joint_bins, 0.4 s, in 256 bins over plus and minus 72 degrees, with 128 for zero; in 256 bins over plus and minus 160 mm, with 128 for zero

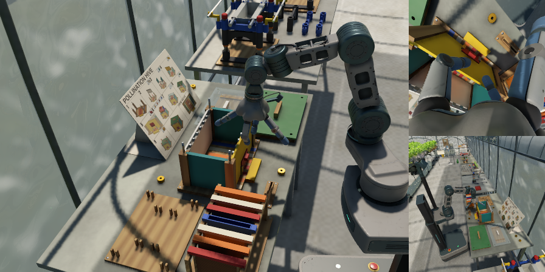R joints 79 -77 11 104 1 62 -72, 468 -179 166, 6 -1 -100, 36 93 1, 42, tips 0 -31 158, 124 0 138, 0 31 157, -124 0 138. Torso joints 586. Base. Camera 485 931 1061, 10 -77 -62, -99 -7 -7

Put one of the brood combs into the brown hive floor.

119 129 122 121 127 145 161 67 128 128 128 128 128 128 128 128 128 128 128 128 128 128 128 128
